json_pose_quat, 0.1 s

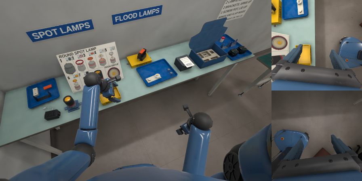R 319 -323 150, 21 -10 -97, 33 -93 16, 94. L 563 47 208, 23 -40 -89, -97 -8 -21, 94. Base. Camera 101 -9 887, 56 -7 -82, -13 -99 0
{"right": {"position": [0.319, -0.323, 0.150], "rotation": [0.067, 0.977, 0.175, 0.098], "gripper": 0.094}, "left": {"position": [0.563, 0.047, 0.208], "rotation": [0.067, 0.698, -0.676, 0.226], "gripper": 0.094}, "base": [0.000, 0.000, 0.000]}

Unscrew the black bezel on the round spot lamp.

{"left": {"position": [0.562, 0.048, 0.207], "rotation": [0.058, 0.676, -0.700, 0.223]}}
